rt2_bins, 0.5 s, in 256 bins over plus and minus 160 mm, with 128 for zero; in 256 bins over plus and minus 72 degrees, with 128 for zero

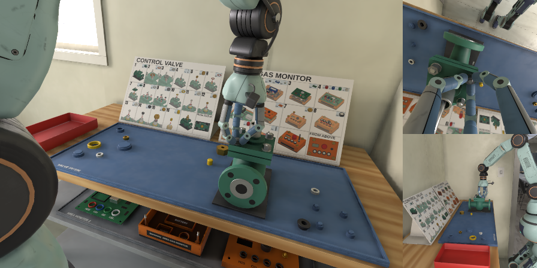R 375 -164 1021, 0 0 -100, 18 98 0, 11, tips 0 -13 146, 13 6 146, -10 8 146. Base. Camera -106 -242 1238, 86 30 -41, 36 -93 6

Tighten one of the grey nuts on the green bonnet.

0 128 128 128 128 128 128 212 126 97 147 167 139 158 98 158 157 128 128 128
